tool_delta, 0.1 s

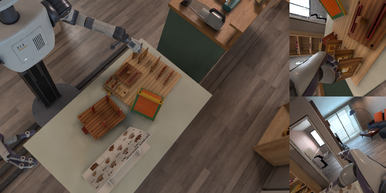R -297 962 160, 94 30 18, 23 -14 -96, 96, tips 15 -12 123, 21 106 124, 4 106 125, -13 107 122, -28 104 102. L 141 1476 958, 36 80 48, -71 -10 70, 0, tips 17 -42 124, 22 -59 124, 5 -56 122, -10 -40 66, -22 -39 60. Base. Camera 1581, 12 92 37, 99 -13 0

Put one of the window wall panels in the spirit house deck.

R500500500 L479502470500500500499t501477490i499508497m500509495r500501500l500500500 B500500500
